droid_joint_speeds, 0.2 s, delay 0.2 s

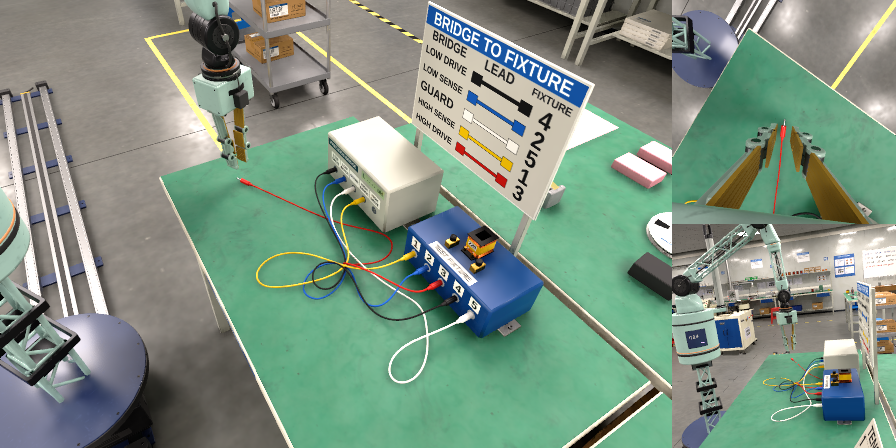R joints -60 56 119 -6 5 -108, 356 564 89, 1 0 -100, 10 100 0, 28. Torso joints 321. Base. Camera 1057 -214 841, -32 63 -71, 89 46 1

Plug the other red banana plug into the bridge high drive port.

[0.00, 0.00, 0.00, 0.00, 0.00, 0.00, 0.84, 0.000, 0.000, 0.000, 0.00]
